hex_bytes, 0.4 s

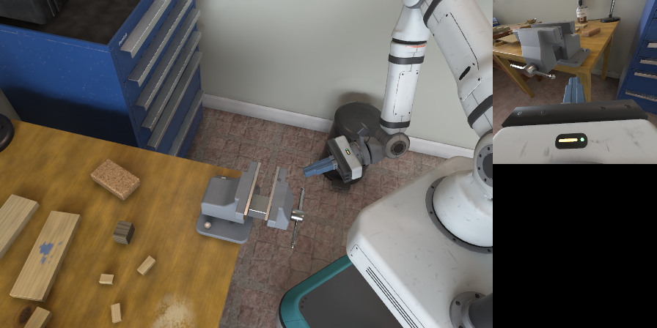R 197 776 539, -93 26 -26, -26 4 97, 0. Camera 823, 4 81 58, 100 -5 0

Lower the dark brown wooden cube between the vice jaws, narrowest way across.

B55A4D9C16EF52C874FFF
